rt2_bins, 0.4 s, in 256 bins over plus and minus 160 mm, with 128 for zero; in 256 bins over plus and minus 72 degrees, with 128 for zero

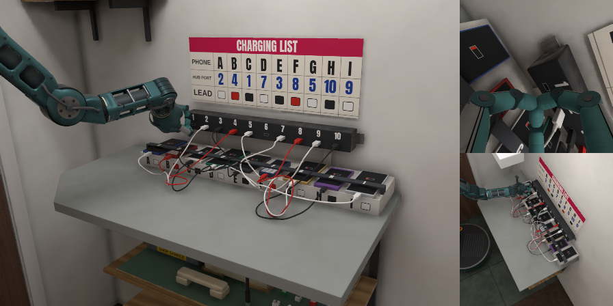R 678 199 128, 75 40 -52, 63 -65 43, 0, tips 0 -8 138, 7 4 138, -7 4 137. Base. Camera 146 -1018 491, 46 82 -33, 87 -50 -3

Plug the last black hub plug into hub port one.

0 132 130 130 128 128 128 255 128 128 128 128 128 128 128 128 128 128 128 128
